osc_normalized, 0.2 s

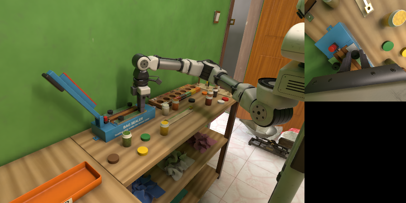R 729 182 83, 1 -2 -100, -93 37 -1, 25. Base. Camera 149 743 495, 61 -67 -42, -73 -68 4

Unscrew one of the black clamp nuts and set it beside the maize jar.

[0.003, -0.002, 0.001, -0.002, 0.014, 0.692, 0.74, 0.000, 0.000, 0.000]
